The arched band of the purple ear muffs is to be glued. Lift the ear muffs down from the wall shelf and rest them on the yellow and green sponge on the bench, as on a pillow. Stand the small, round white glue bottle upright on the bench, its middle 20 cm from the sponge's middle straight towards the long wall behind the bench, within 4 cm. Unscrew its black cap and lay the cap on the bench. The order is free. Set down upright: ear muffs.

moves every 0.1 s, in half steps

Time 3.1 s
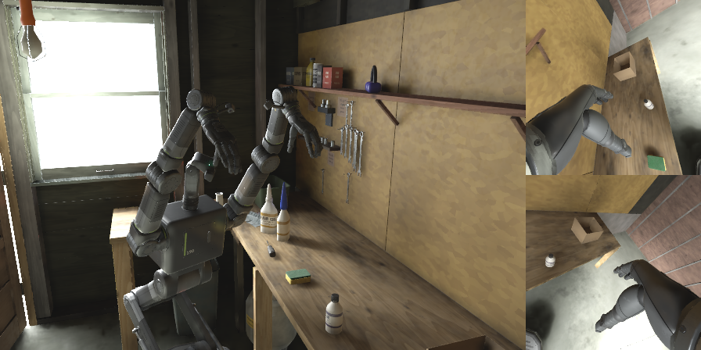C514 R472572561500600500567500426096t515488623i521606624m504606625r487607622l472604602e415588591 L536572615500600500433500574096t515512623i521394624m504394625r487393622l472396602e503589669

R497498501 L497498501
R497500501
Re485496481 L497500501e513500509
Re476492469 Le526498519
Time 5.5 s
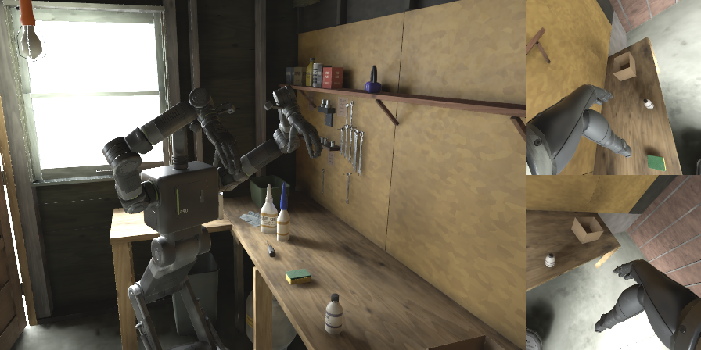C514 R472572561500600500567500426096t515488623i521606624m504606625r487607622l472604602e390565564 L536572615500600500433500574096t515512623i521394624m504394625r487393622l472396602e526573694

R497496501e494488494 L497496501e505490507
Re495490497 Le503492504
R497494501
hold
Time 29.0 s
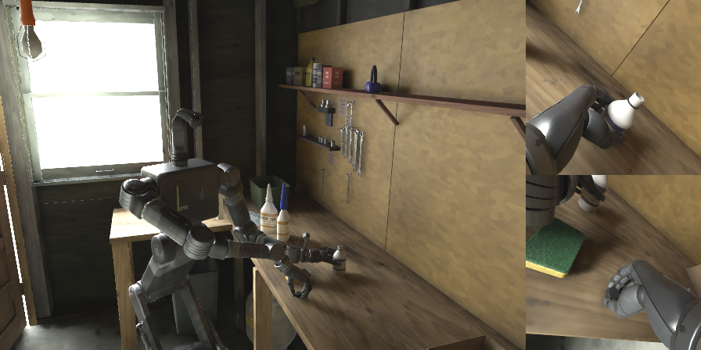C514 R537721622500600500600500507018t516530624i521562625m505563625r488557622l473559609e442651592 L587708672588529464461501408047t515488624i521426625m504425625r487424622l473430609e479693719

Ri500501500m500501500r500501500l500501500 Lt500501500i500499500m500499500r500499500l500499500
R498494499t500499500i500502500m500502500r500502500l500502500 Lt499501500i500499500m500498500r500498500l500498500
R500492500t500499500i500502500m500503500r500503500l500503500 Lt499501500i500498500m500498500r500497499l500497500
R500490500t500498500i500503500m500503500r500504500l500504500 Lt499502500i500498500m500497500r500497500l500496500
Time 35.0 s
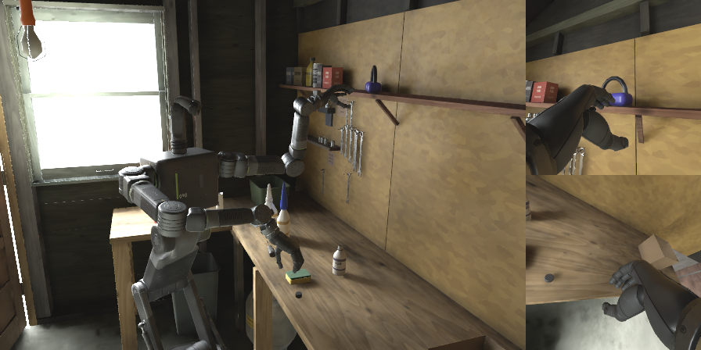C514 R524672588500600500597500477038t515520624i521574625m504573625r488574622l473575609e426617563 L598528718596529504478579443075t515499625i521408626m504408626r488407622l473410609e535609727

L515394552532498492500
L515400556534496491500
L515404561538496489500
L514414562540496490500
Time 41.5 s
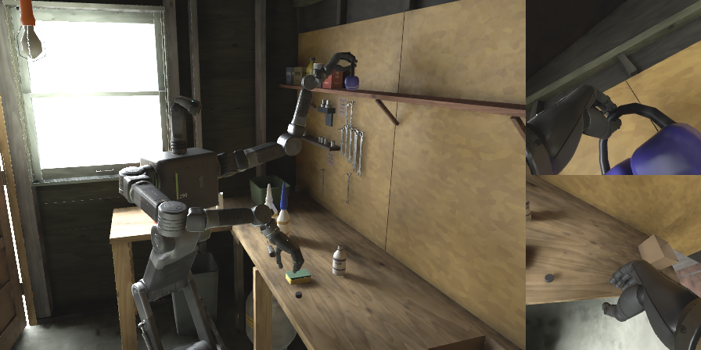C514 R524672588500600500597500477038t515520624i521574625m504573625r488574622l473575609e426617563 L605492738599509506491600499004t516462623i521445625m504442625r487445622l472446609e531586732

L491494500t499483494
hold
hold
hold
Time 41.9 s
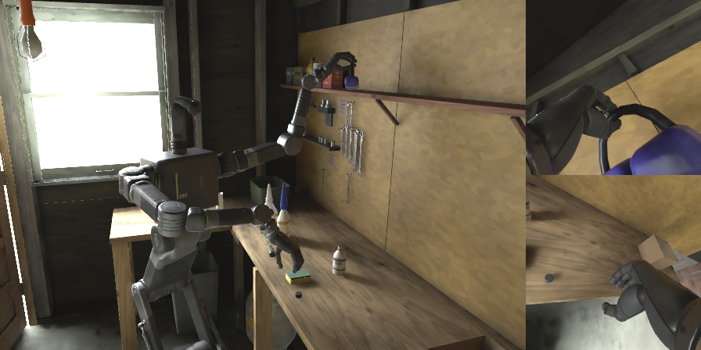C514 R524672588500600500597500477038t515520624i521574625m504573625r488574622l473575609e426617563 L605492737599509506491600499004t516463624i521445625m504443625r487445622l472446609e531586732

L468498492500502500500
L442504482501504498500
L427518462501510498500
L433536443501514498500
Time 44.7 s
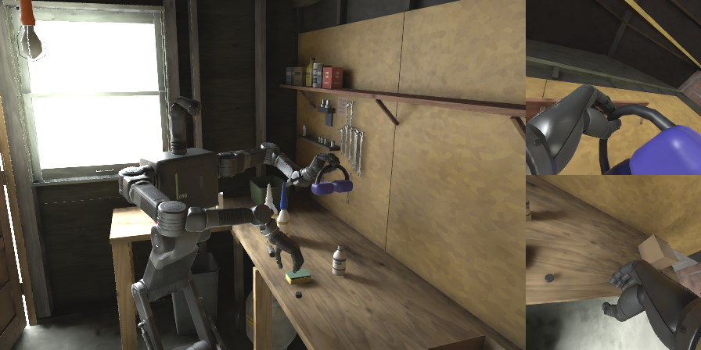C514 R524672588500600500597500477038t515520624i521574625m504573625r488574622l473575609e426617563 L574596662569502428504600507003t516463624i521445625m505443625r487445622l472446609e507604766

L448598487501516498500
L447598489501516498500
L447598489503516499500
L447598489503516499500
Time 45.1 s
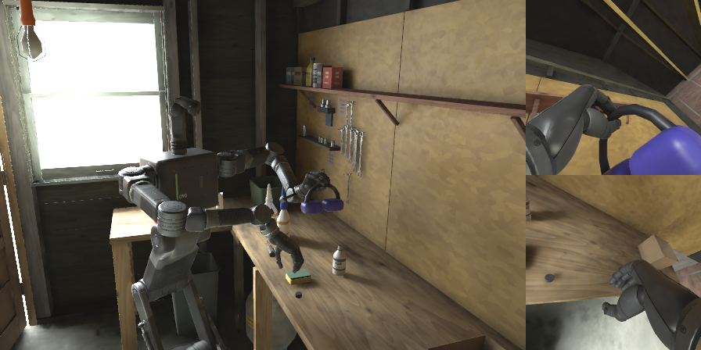C514 R524672588500600500597500477038t515520624i521574625m504573625r488574622l473575609e426617563 L563616660561502421507600507003t516463624i521445625m505443625r487445622l472446609e512604762

L447598489501516498500
L447598489501518498500
L447598489501518498500
L447598489503516499500
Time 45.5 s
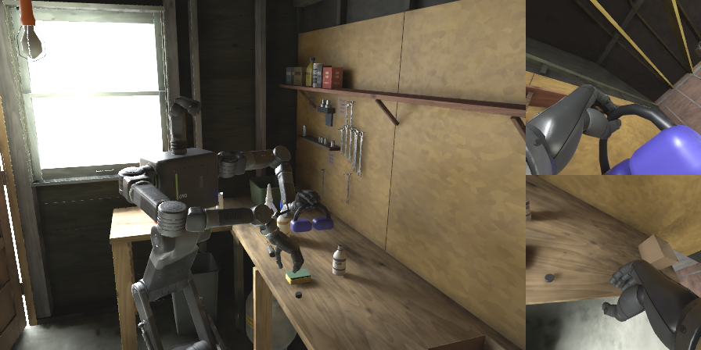C514 R524672588500600500597500477038t515520624i521574625m504573625r488574622l473575609e426617563 L551639657550502413508599507003t516463624i521445625m505443625r487445622l472446609e520608753

L449598488503514499500
L451600489501514498500
L459600491501514498500t498482493m500506496
L467600493501512498500e517568443
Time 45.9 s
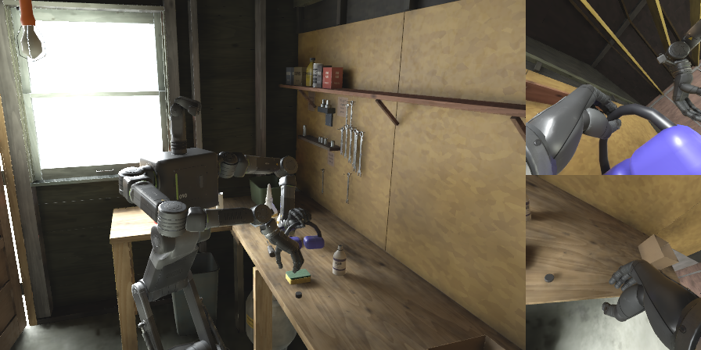C514 R524672588500600500597500477038t515520624i521574625m504573625r488574622l473575609e426617563 L543657656542502409510599506003t516463624i521445625m505443625r487445622l472446609e528618740

L480600496503508499500e504576452
L488598498501504498500e494580456
L496582500501504498500
L497558501
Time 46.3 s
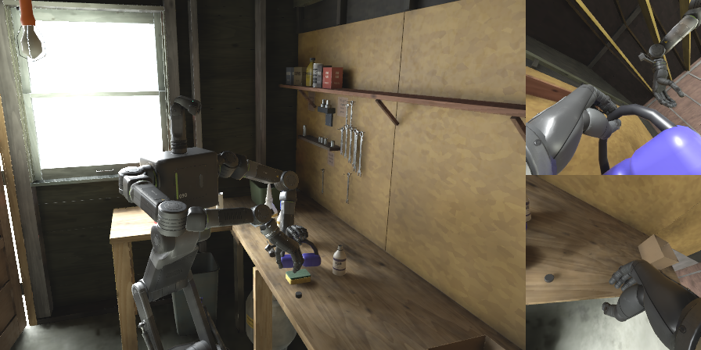C514 R524672588500600500597500477038t515520624i521574625m504573625r488574622l473575609e426617563 L539677655537502407511599506003t515463624i521445625m504443624r487444622l472446609e527633731

L498530499
hold
hold
hold
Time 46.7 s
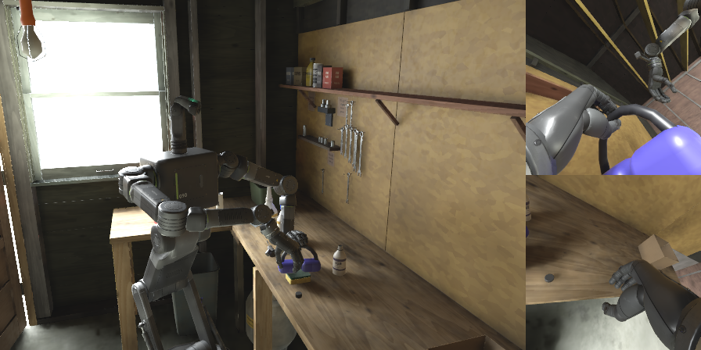C514 R524672588500600500597500477038t515520624i521574625m504573625r488574622l473575609e426617563 L539683655536502407511599506003t515463624i521445625m504443624r487444622l472446609e527636729

hold
L499496502
L502498501
hold
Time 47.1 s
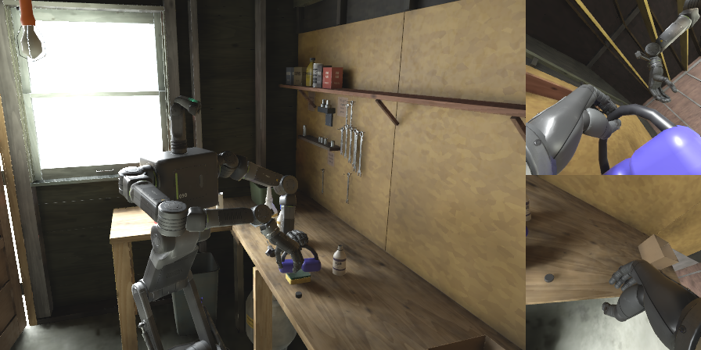C514 R524672588500600500597500477038t515520624i521574625m504573625r488574622l473575609e426617563 L540683655536502407511599507003t515463624i521445625m504443624r487444622l472446609e527636729

hold
hold
L497498501502500501500
L496500498
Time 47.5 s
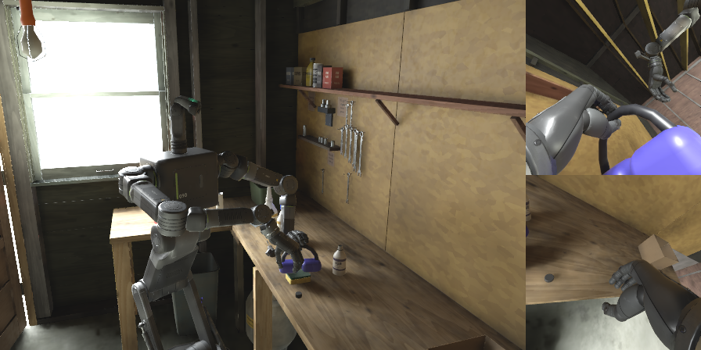C514 R524672588500600500597500477038t515520624i521574625m504573625r488574622l473575609e426617563 L540684655536503407511599507003t515463624i521445625m504443624r487444622l472446609e527636729

L497502496503500504500
L496502495
L497502496504500502500
L496502495504500502500
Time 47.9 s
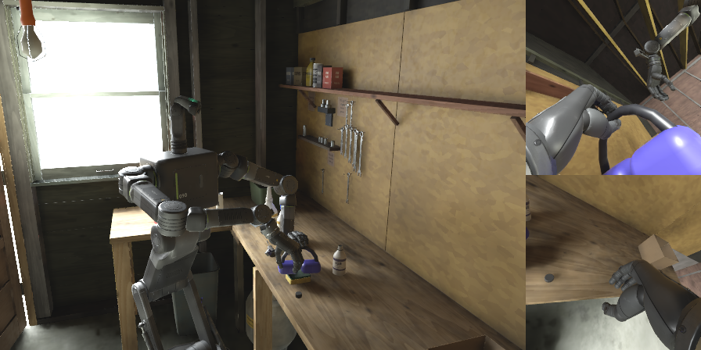C514 R524672588500600500597500477038t515520624i521574625m504573625r488574622l473575609e426617563 L540685654536505407509599509003t515463624i521445625m504443624r487444622l472446609e527636729

L497502496
L495502497503500504500
L496504498
L496504500
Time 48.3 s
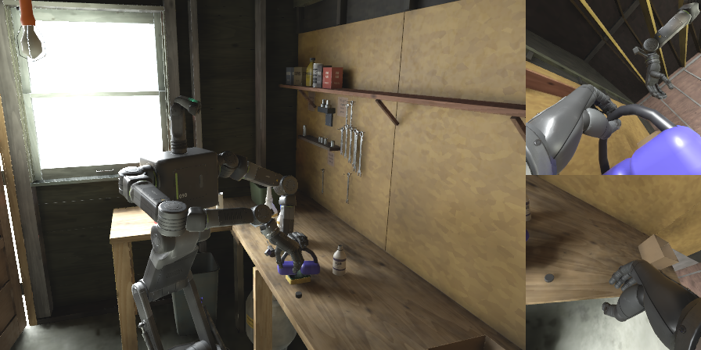C514 R524672588500600500597500477038t515520624i521574625m504573625r488574622l473575609e426617563 L539686653536507407507599511003t515463624i521445625m504443624r487444622l472446609e527636729

L497506501
L497506501
L498506499
L498504499
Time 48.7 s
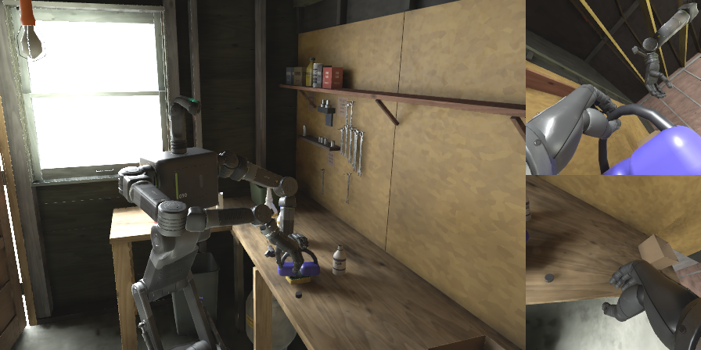C514 R524672588500600500597500477038t515520624i521574625m504573625r488574622l473575609e426617563 L540687653536507407507599510003t515462624i521445625m504442624r487444622l472446609e527638728

L497496501
Lt500484494
L497496501
hold
hold
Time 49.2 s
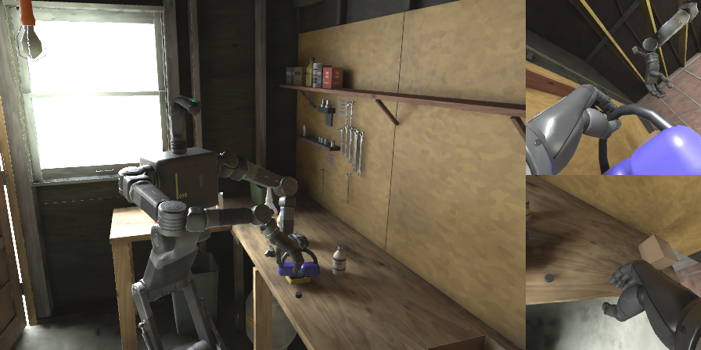C514 R524672588500600500597500477038t515520624i521574625m504573625r488574622l473575609e426617563 L539687653536507407507599510003t515462624i521445625m504442624r487444622l472446609e527637728

hold
L497498501t499487495i499508497m500505498
L496498503t500496498i500503499m500502499r500501500
Lt500501500i500499500m500499500r500499500l500499500
L496498503t500501500i500499500r500498500l500498500
L496498503t500501500i500498500m500498500r500498500l500497500
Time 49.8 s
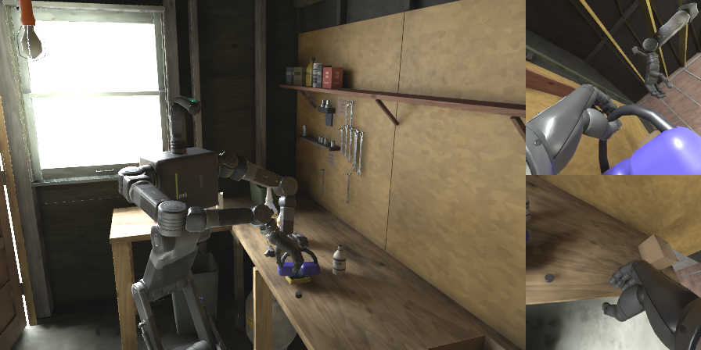C514 R524672588500600500597500477038t515520624i521574625m504573625r488574622l473575609e426617563 L539687654536507407507599510007t515464624i521443625m504441625r487443622l472445609e527637728

Lt500502500i500498500m500498500r500497500l500497500
L496498503t500506500i500493500m500494500r500493500l500493500
L495496504t500512500i500487500m500489500r500488500l500485500
L492494514504498500500t500516500i500483500m500485500r500484500l500485501
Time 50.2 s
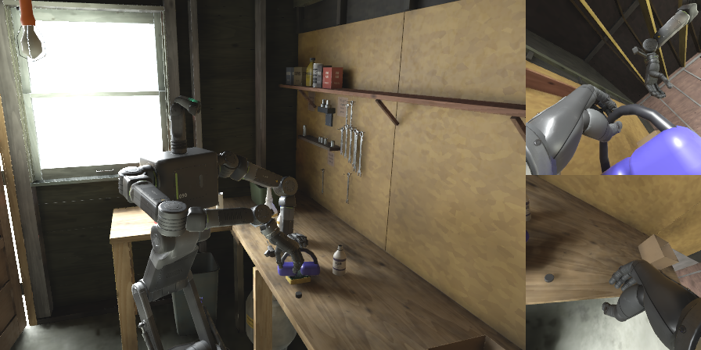C514 R524672588500600500597500477038t515520624i521574625m504573625r488574622l473575609e426617563 L539687654536507407507599511014t515468624i521439625m504437625r487438622l472440609e527637728

L487492525508494502500t500514500i500486500m500488500r500487500l500488501
L480486537513490505500r500492499l500490500
L474474538516488509500l500493499
L475446530519486511500
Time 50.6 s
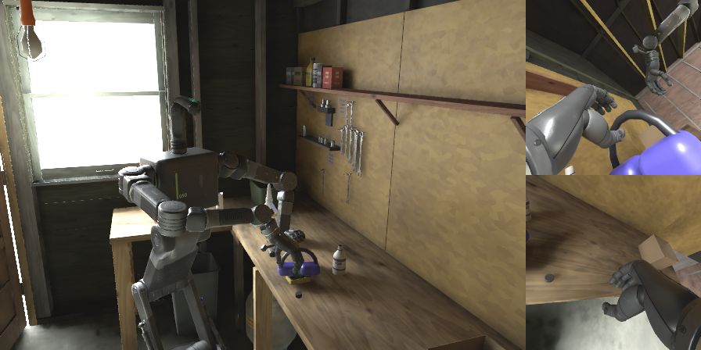C514 R524672588500600500597500477038t515520624i521574625m504573625r488574622l473575609e426617563 L537686660540514410504598517044t515483624i521423625m504423625r487423622l472423610e526631736

L474420513523486512500
L474404506525484513500
L473404503523486512500
L477420501518488510500
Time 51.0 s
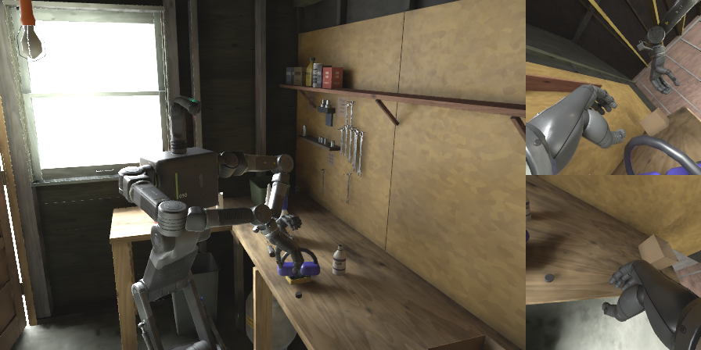C514 R524672588500600500597500477038t515520624i521574625m504573625r488574622l473575609e426617563 L532670663548534419491593535046t515484624i521423625m504423625r487423621l472420609e521612751

L482440499512492507500
L489466499507496504500
hold
hold
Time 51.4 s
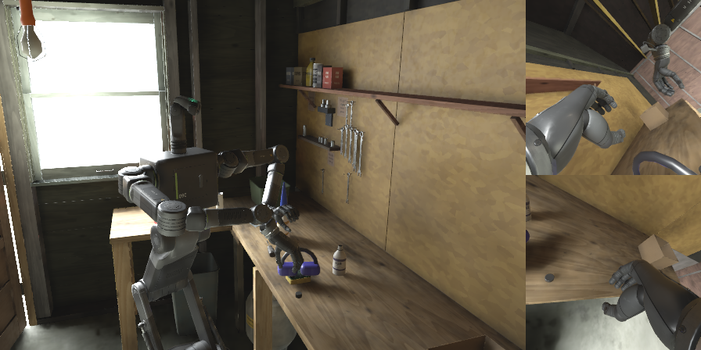C514 R523672588500600500597500477038t515520624i521574625m504573625r488574622l473575609e426617563 L530662664550541424487591540046t515484624i521423625m504423625r487423621l472420609e517604757

hold
hold
hold
hold
L496500500
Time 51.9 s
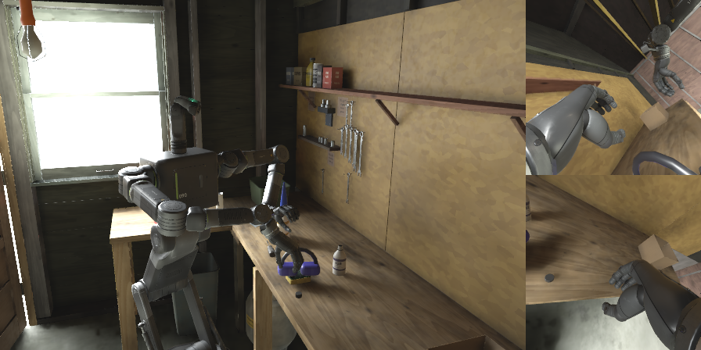C514 R524672588500600500597500477038t515520624i521574625m504573625r488574622l473575609e426617563 L530662663550541424487591540046t515484624i521423625m504423625r487423621l472420609e517605757

hold
hold
hold
hold
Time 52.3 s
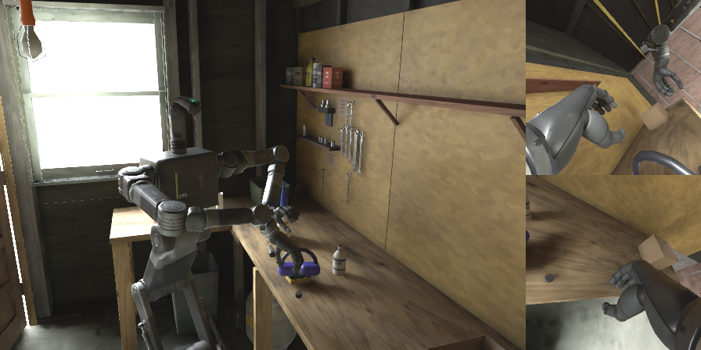C514 R524672588500600500597500477038t515520624i521574625m504573625r488574622l473575609e426617563 L530662664550541424487591540046t515484624i521423625m504423625r487423621l472420609e517605757

hold
hold
hold
hold
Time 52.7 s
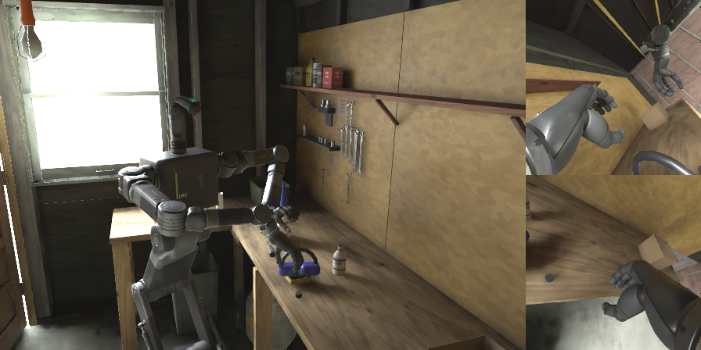C514 R524672588500600500597500477038t515520624i521574625m504573625r488574622l473575609e426617563 L530662664550541424487591540046t515484624i521423625m504423625r487423621l472420609e517605757

done
